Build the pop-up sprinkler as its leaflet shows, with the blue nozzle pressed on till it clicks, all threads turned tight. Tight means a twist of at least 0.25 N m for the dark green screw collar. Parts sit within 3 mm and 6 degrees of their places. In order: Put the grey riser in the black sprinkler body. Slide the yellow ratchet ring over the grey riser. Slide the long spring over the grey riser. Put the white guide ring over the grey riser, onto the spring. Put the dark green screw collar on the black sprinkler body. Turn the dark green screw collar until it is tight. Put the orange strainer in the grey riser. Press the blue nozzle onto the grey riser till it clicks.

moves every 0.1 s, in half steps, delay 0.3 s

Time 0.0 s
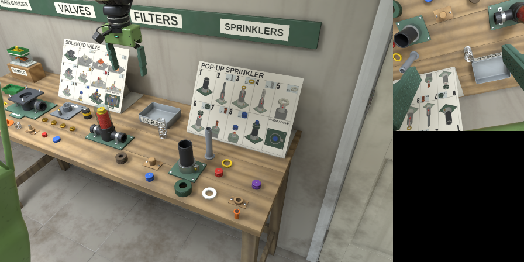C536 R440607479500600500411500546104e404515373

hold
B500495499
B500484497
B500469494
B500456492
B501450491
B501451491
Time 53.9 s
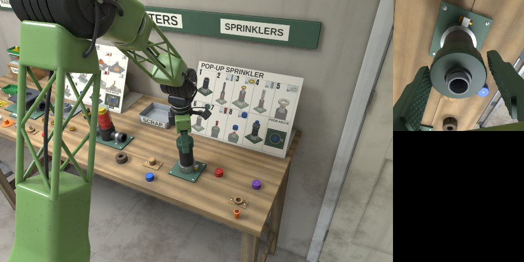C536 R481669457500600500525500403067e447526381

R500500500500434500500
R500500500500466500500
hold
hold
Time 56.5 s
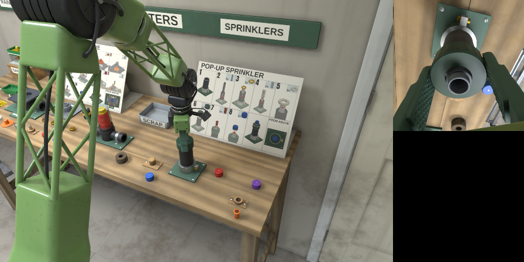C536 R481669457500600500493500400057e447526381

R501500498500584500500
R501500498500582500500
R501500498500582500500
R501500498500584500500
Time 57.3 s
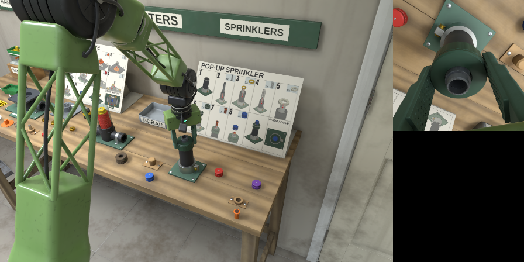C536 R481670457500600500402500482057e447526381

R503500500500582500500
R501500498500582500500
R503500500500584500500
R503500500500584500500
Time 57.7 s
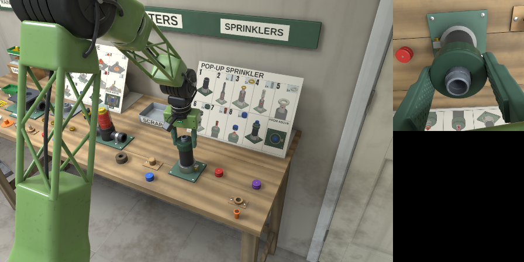C536 R481670457500600500410500543057e447526381

R503500500500584500500
R503500500500584500500
R503500500500584500500
R503500500500582500500
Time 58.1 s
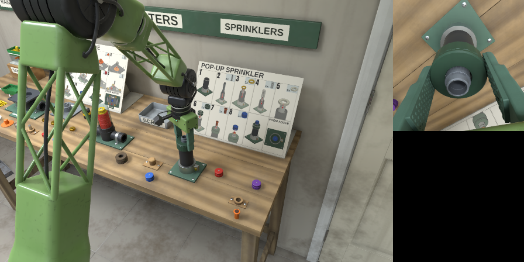C536 R481670457500600500451500587057e447526381

R503500500500582500500
R503500500500584500500
R503500500500584500500
R503500500500584500500
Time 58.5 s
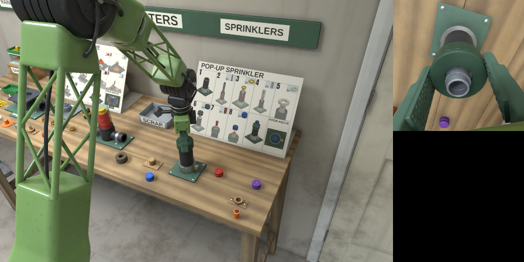C536 R481670457500600500511500599057e447526381

R501500498500584500500
R501500498500584500500
R501500498500582500500
R501500498500582500500
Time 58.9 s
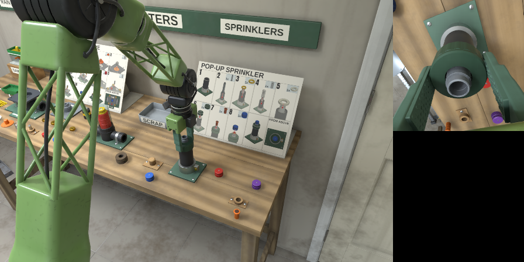C536 R481670457500600500567500574057e447526381

R501500498500584500500
R501500498500584500500
R501500498500574500510
R501500498500542500500
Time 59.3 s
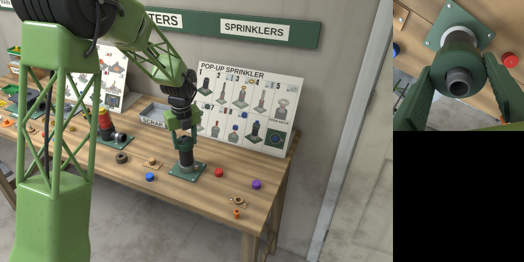C536 R481670457500600500596500529057e447526381

R501500498500514500500
hold
R500500500500490500500
R500500500500460500500
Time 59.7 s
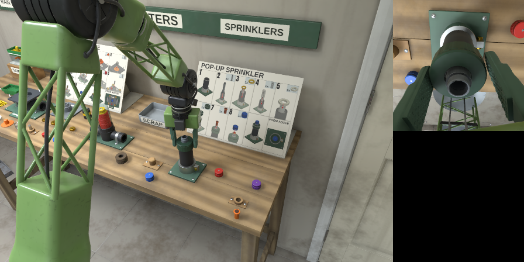C536 R481670457500600500598500480067e448526381

R500500500500432500500
R500500500500422500500
R500500500500420500500
R500500500500420500500
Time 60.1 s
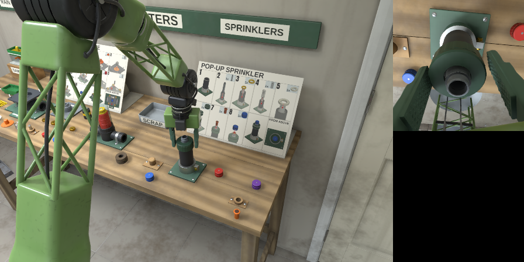C536 R481670457500600500600500500067e448526381

R500500500500420500500
R500500500500420500500
R500500500500420500500
R500500500500420500500
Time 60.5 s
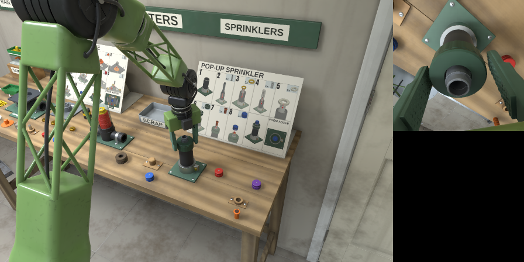C536 R481670457500600500582500557067e448526381

R500500500500420500500
R500500500500420500500
R500500500500420500500
R500500500500420500500
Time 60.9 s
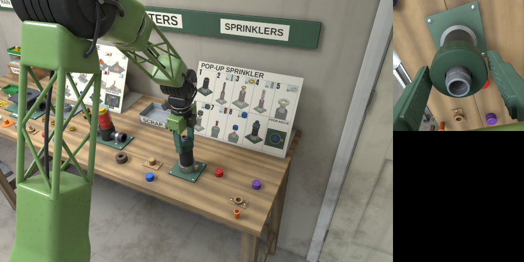C536 R481670457500600500535500594067e447526381

R500500500500420500500
R500500500500420500500
R500500500500420500500
R500500500500422500500
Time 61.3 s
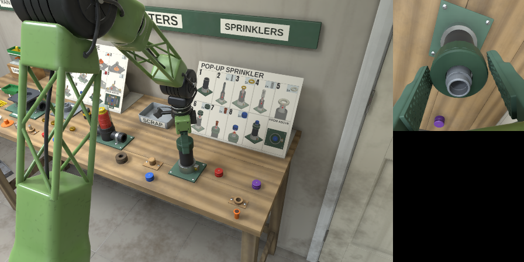C536 R481670457500600500483500598067e447526381

R500500500500422500500
R500500500500420500500
R500500500500420500500
R500500500500420500500
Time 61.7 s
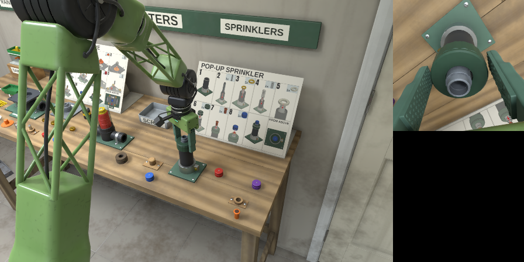C536 R481670457500600500425500566067e447526381

R500500500500420500500
R500500500500420500500
R500500500500420500500
R500500500500420500500
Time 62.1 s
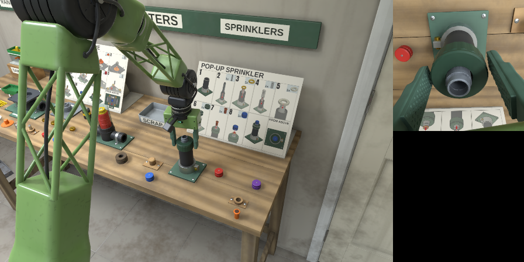C536 R481670457500600500401500511067e447526381

R500500500500420500500
R500500500500420500500
R500500500500420500500
R500500500500420500500
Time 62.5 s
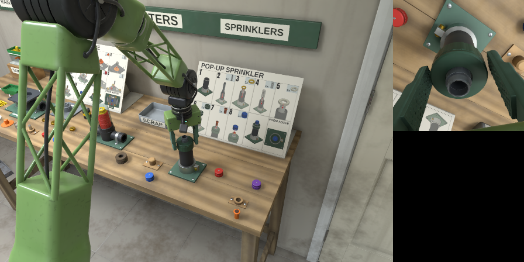C536 R481670457500600500412500452067e448526381

R500500500500438500500
R500500500500472500500
R500500500500494500500
hold
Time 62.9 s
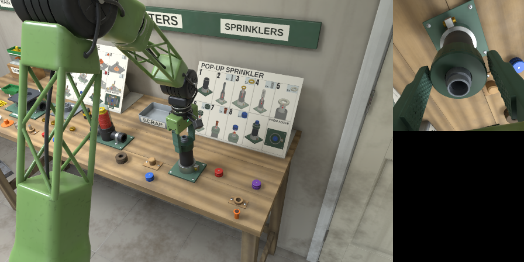C536 R481670457499600500454500411067e448526381

R500500500500500500482
hold
hold
hold
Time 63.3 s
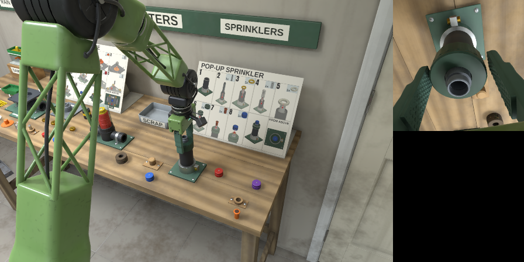C536 R481670457499600500460500408067e448526381

hold
hold
hold
hold
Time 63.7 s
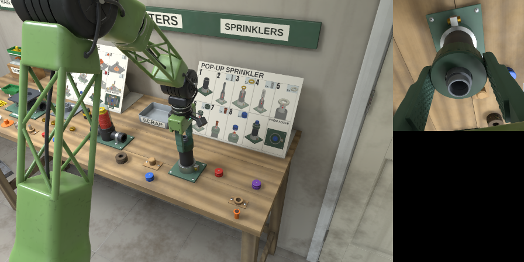C536 R481670457499600500460500408057e448526381

hold
R500500500500534500500
R500500500500568500500
R500500500500580500500
R500500500498580499500
R500500500498580499500
R500500500500580500500
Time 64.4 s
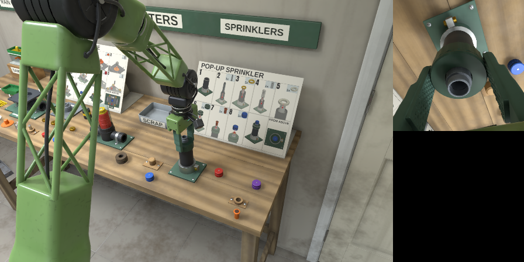C536 R481670457499600500439500421057e448526381

R502500501500580500500
R502500501500580500500
R502500501500580500500
R502500501500580500500
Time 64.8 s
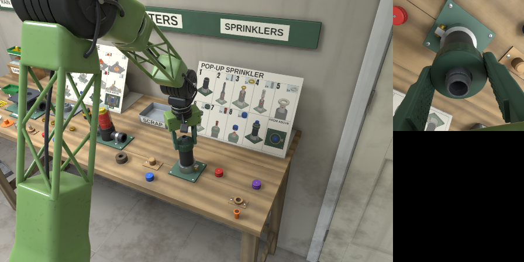C536 R481670457500600500405500470057e448526381

R502500501500580500500
R502500501500580500500
R502500501500582500500
R502500501500582500500
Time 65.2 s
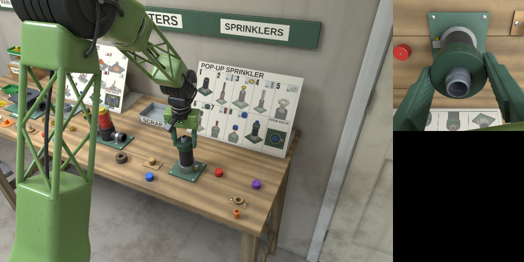C536 R481670457500600500407500537057e447526381

R503500500500580500500
R503500500500580500500
R503500500500580500500
R503500500500580500500
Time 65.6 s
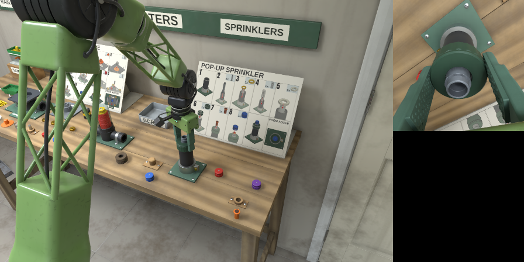C536 R481670457500600500445500584057e447526381

R503500500500580500500
R503500500500580500500
R503500500500580500500
R503500500500580500500
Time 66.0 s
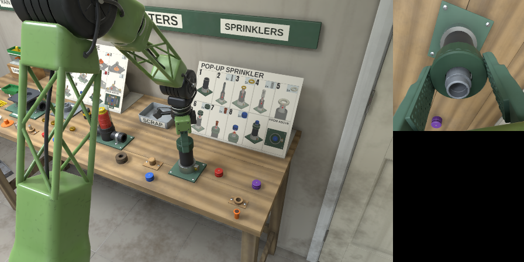C536 R481670457500600500503500600057e447526381

R503500500500576500500
R503500500500566500500
R504500498500558500500
R502500497500556500500
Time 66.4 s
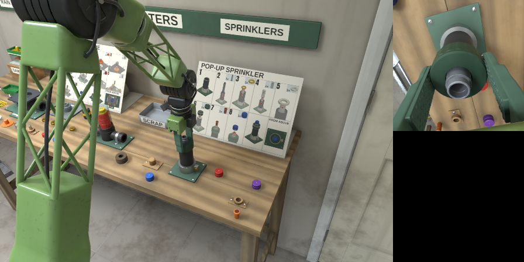C536 R481670457500600500559500581057e447526381

R500500500500546500500
hold
R502500501500512500500
hold
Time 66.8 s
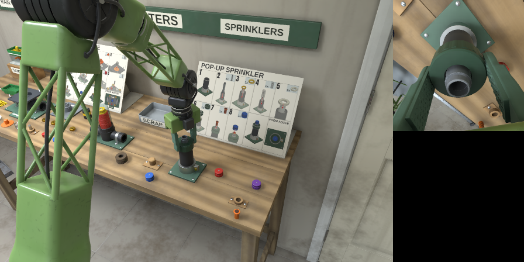C536 R481670457500600500586500551058e448526381

hold
R500500500500506500510
hold
hold
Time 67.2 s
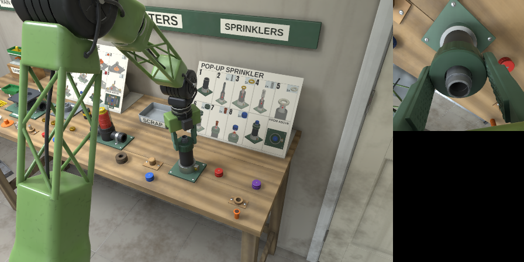C536 R481670457500600500588500547057e448526381

hold
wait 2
R500484500
R500454500
R512444484500494500500
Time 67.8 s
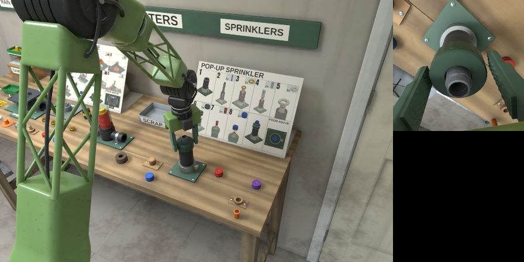C536 R481670457500600500589500545068e448526381

R533460455500484500500
R550488432500476500472
R557512423500472500500
R558528418500470500500
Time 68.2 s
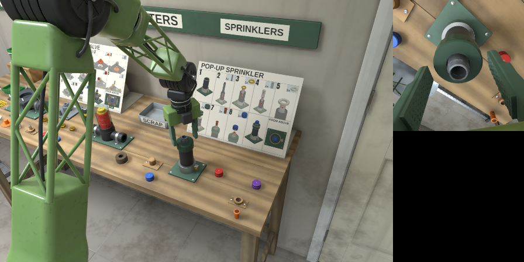C536 R483662454500600500588500548068e446522373

R559536417500470500500
R558536418500470500500
R558540421498470499500
R558542421498470499500
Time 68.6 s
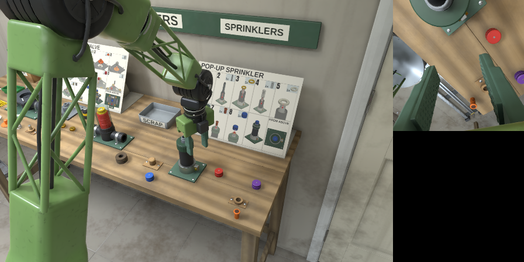C536 R495665437500600500576500565040e452521366

R558544421498470499500
R557546423500470500500
R554548423500470500500
R548548431498470499500
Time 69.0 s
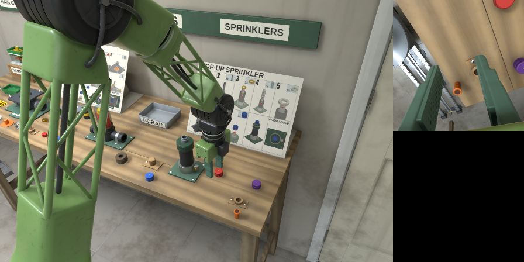C536 R508674420500600500559500581040e462522363

R536544447498470499500
R523530469498478499500
R510514487
R502504497500498500500
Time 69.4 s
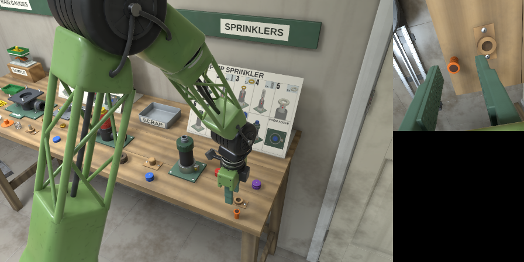C536 R519684404500600500539500592040e473525361

hold
hold
R499498502
hold
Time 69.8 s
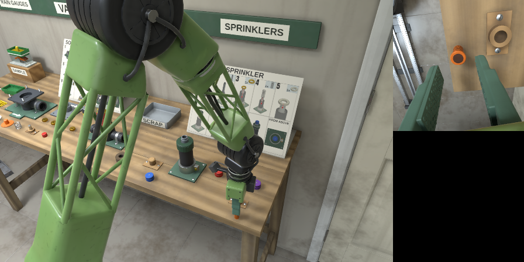C536 R521687401500600500532500595040e475526361

hold
hold
hold
R497518500500500500488
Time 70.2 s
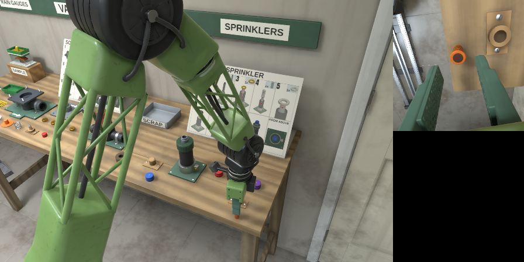C536 R521687401500600500532500595040e475526361

R494536501
R496538502
R498526499
R500514500
R500506500
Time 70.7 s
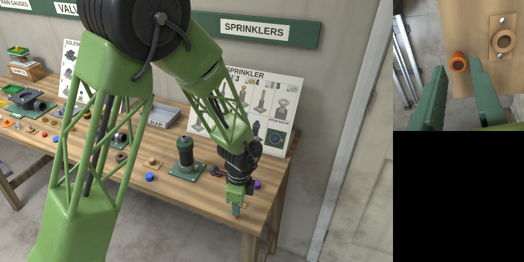C536 R520693402500600500532500595028e478528364

hold
R500500500500500500486
hold
hold
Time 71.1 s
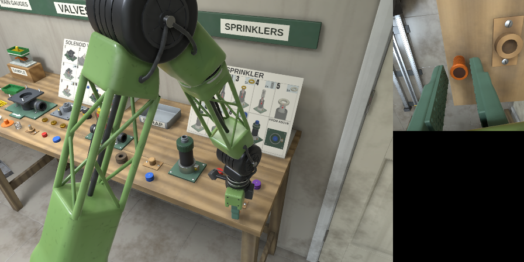C536 R520695401500600500532500595028e479529366

hold
hold
R500500500500500500494
hold
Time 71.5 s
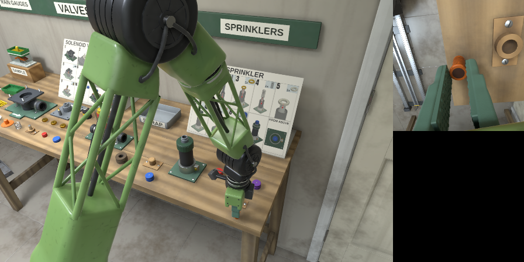C536 R520695401500600500532500595019e479529366

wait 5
R498470506500498500500
R491440516500494500500
R473422533500484500500
R464422553500472500500
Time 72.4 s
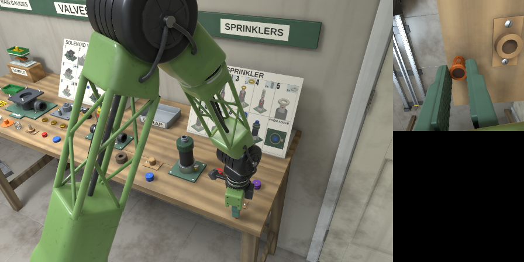C536 R520694402500600500532500595018e478528364

R455422564500464500500
R450428568500464500500
R446434572500464500500
R447438575500464500500
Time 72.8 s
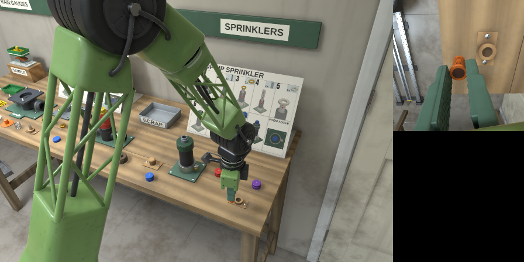C536 R514677410500600500517500599018e463522360

R447440575502464501500
R446444577502464501500
R443448580502464501500
R442454582500464500500
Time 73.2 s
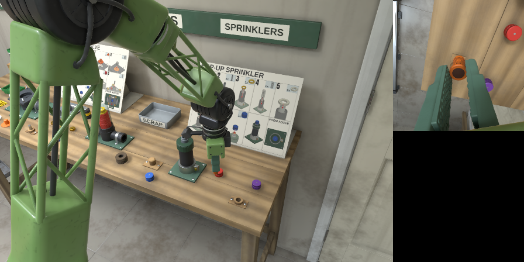C536 R504664424501600500493501600018e454519360

R441462583499464502500
R441474583500464503500
R453502567502464501500
R467522545502468501500
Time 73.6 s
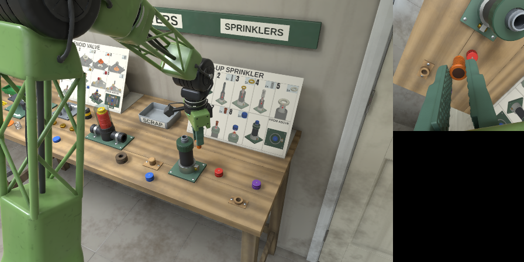C536 R490652444501600500463501593018e445519364

R483520523500480500500
hold
R501500498
hold
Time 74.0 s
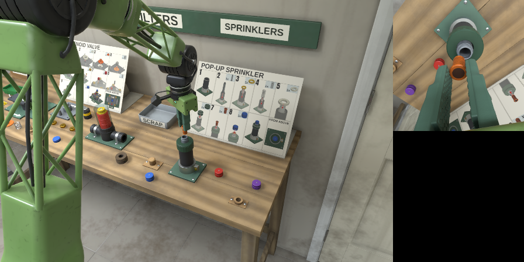C536 R481653456500600500441500581018e443521371

hold
hold
R500510500
R501520498
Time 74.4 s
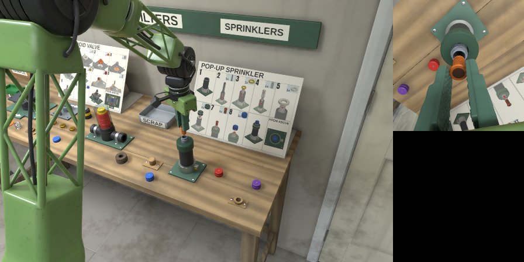C536 R481653457500600500440500580018e443521371

R501524498
R500522500
R500522500
R500524500
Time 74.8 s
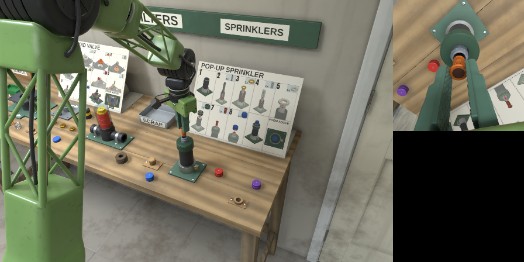C536 R481656456500600499440501580018e444522373

R500522500
R500522500
R500514500
R500506500500500500511
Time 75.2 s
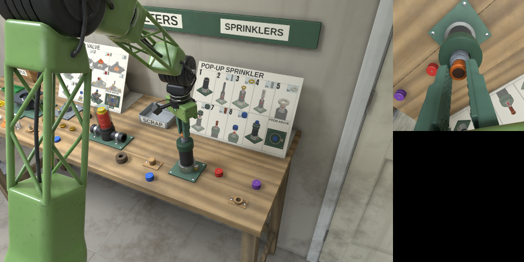C536 R481661456500600500440500580018e445523376

R500506500500500500500
hold
hold
R500502500
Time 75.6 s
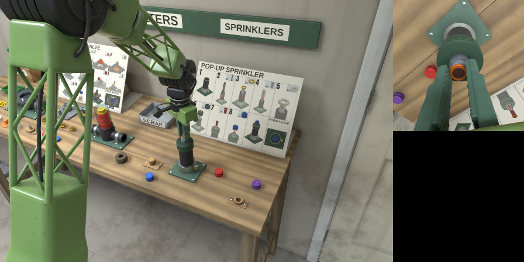C536 R481662456500600500440500580023e445523376

hold
hold
hold
hold
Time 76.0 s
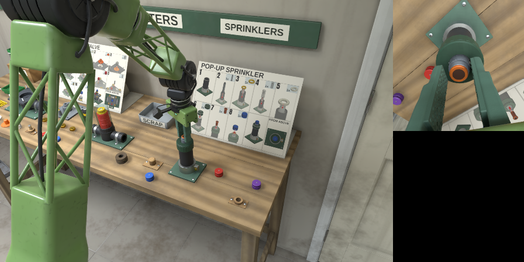C536 R481663456500600500440500580029e446524377

R493474500
R481454496500500500520
R454470486
R427510481
R418542479
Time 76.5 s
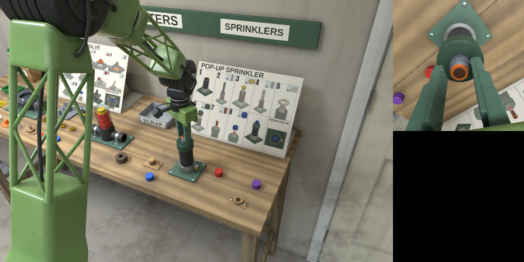C536 R480659456500600500440500580029e443522373

R424558481
R431570482
R436574482
R440578483
